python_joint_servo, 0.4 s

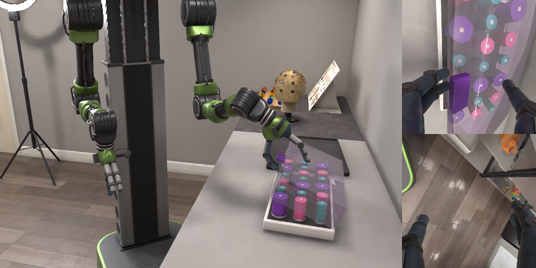R joints 0 -28 125 0 -108 0, 335 -219 32, 49 0 -87, 87 0 49, 126, tips 0 -75 146, 12 74 147, -12 74 147. L joints -6 11 101 -47 -73 -129, 618 284 154, 23 25 -94, 63 70 35, 84, tips 0 64 147, 12 -38 147, -12 -37 147. Torso joints 622. Base. Camera 1506 -439 636, -85 40 -33, 43 90 0
right.servo_j([-0.004, -0.481, 2.184, 0.005, -1.882, 0.007])
right.gripper.move(0.126)
right.move_thumb(0.000, -0.075, 0.146)
right.move_index(0.012, 0.074, 0.147)
right.move_middle(-0.012, 0.074, 0.147)
left.servo_j([-0.097, 0.199, 1.765, -0.814, -1.277, -2.254])
left.gripper.move(0.084)
left.move_thumb(0.000, 0.064, 0.147)
left.move_index(0.012, -0.038, 0.147)
left.move_middle(-0.012, -0.037, 0.147)
torso.move(0.622)
base.move(0.000, 0.000, 0.000)

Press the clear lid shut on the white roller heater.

left.servo_j([-0.175, 0.107, 1.734, -1.022, -1.173, -2.060])
left.gripper.move(0.075)
left.move_thumb(0.000, 0.057, 0.147)
left.move_index(0.012, -0.034, 0.146)
left.move_middle(-0.012, -0.035, 0.147)
